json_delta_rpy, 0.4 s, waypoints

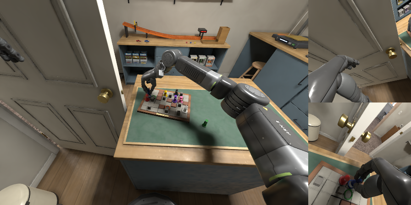R 623 -54 929, 0 0 -100, 48 87 0, 6, tips 16 36 124, 24 57 125, 6 56 125, -11 42 56, -22 41 51. L 427 324 1190, 0 0 -100, -100 0 0, 96, tips 15 12 123, 21 -106 124, 4 -106 125, -13 -107 122, -28 -104 102. Base. Camera 123 -10 1330, 70 -11 -70, -13 -99 1

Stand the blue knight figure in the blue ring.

{"right": {"position": {"x": -0.1, "y": 0.2, "z": -9.1}, "grip": 0.00, "thumb": {"thumb_x": 0.6, "thumb_y": 9.2, "thumb_z": -2.6}, "index": {"index_x": -0.9, "index_y": -4.0, "index_z": -1.4}, "middle": {"middle_x": -0.3, "middle_y": -5.5, "middle_z": -2.7}, "ring": {"ring_x": -0.2, "ring_y": 0.3, "ring_z": -0.4}, "little": {"little_x": 0.7, "little_y": -0.6, "little_z": 0.8}}, "left": {"position": {"x": 0.1, "y": -0.1, "z": 0.0}}}
